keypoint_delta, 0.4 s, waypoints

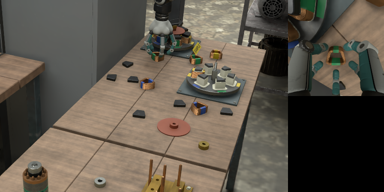R 119 805 1936, 0 100 0, -46 0 -89, 70, tips 0 -43 147, 41 -14 146, 25 34 147, -25 35 147, -42 -13 147. Base. Camera 1707, 3 47 88, 100 -6 0

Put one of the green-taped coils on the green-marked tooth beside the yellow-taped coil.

R500518500495499491505499511t500503499i496502500m497496499r503496499l505501499 B500500500
